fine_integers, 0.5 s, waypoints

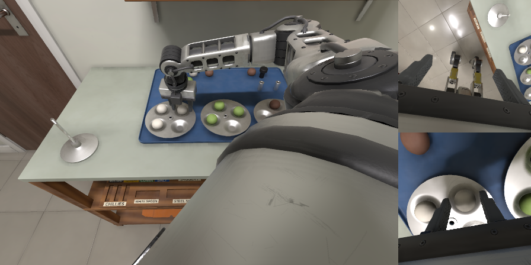R 429 -380 37, 10 -18 -98, -86 -52 1, 52. L 461 108 434, 0 0 -100, 0 -100 0, 110. Base. Head -51 52. Camera 87 -58 480, 39 -48 -79, -78 -63 0
42878,-38045,3681,26339,-14825,2684,5228,46107,10769,43361,31413,0,8,11000,0,0,0,-8903,9079

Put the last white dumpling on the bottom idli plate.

47201,-45413,7881,26991,-12625,4218,5228,46103,10772,43366,31414,0,10,11000,1,3,1,-8925,9064
